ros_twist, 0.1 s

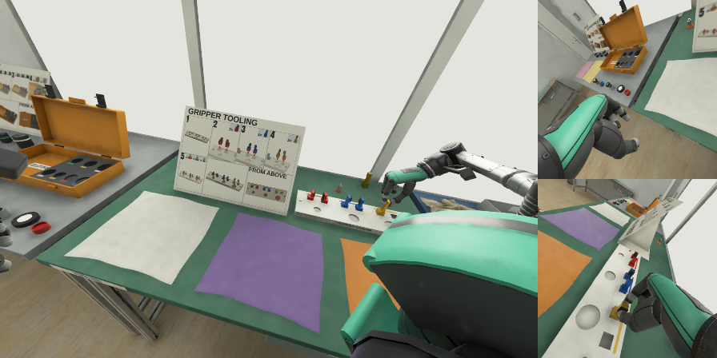R 203 -693 897, -6 17 -98, 82 57 5, 2, tips 16 33 124, 17 55 126, 6 45 63, -10 43 56, -22 42 51. L 501 130 986, -1 0 -100, -100 -8 1, 22, tips 15 -21 125, 15 -72 126, 7 -43 74, -10 -40 66, -21 -39 60. Base. Head -40 29. Camera 143 -59 1274, 58 -57 -58, -64 -76 11

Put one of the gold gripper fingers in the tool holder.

right_twist: {linear: {x: 0.000, y: 0.000, z: 0.000}, angular: {x: 0.00, y: 0.00, z: 0.00}}
right_gripper: {position: 0.000}
right_thumb: {thumb_x: 0.000, thumb_y: 0.000, thumb_z: 0.000}
right_index: {index_x: 0.000, index_y: 0.000, index_z: 0.000}
right_middle: {middle_x: 0.000, middle_y: 0.000, middle_z: 0.000}
right_ring: {ring_x: 0.000, ring_y: 0.000, ring_z: 0.000}
right_little: {little_x: 0.000, little_y: 0.000, little_z: 0.000}
left_twist: {linear: {x: 0.000, y: 0.000, z: 0.000}, angular: {x: 0.00, y: 0.00, z: 0.00}}
left_gripper: {position: 0.022}
left_thumb: {thumb_x: 0.000, thumb_y: 0.000, thumb_z: 0.000}
left_index: {index_x: 0.000, index_y: 0.000, index_z: 0.000}
left_middle: {middle_x: 0.000, middle_y: 0.000, middle_z: 0.000}
left_ring: {ring_x: 0.000, ring_y: 0.000, ring_z: 0.000}
left_little: {little_x: 0.000, little_y: 0.000, little_z: 0.000}
cmd_vel: {linear: {x: 0.000, y: 0.000}, angular: {z: 0.00}}
head: {pan: 0.00, tilt: 0.00}
